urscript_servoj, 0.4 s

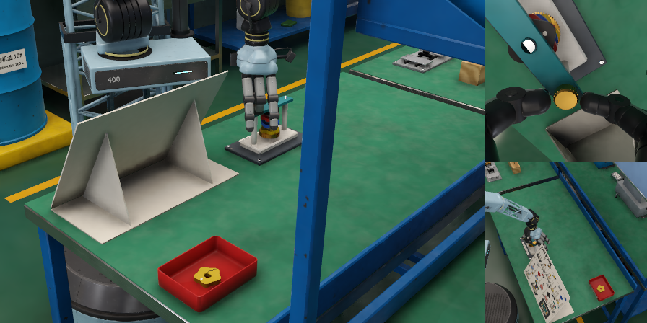R joints -14 16 20 127 -11 37 51, 485 252 976, 2 -1 -100, 99 -16 3, 29, tips 0 -28 157, 30 95 176, 0 24 159, -30 95 177. Torso joints 484. Base. Camera 1905 -309 1640, -83 31 -47, 34 94 2
servoj([-0.2438, 0.2872, 0.3423, 2.2158, -0.1971, 0.6500, 0.8951])
rq_move(207)
set_thumb([0.000, -0.028, 0.157])
set_index([0.030, 0.095, 0.176])
set_middle([0.000, 0.024, 0.159])
set_ring([-0.030, 0.095, 0.177])
set_torso([0.484])
set_base([0.000, 0.000, 0.0000])

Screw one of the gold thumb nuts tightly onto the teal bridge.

servoj([-0.0662, 0.3152, 0.5325, 2.2131, -0.2637, 0.6562, 0.2143])
rq_move(205)
set_index([0.030, 0.118, 0.162])
set_middle([0.000, 0.026, 0.160])
set_ring([-0.030, 0.118, 0.162])
set_base([0.000, 0.000, 0.0004])
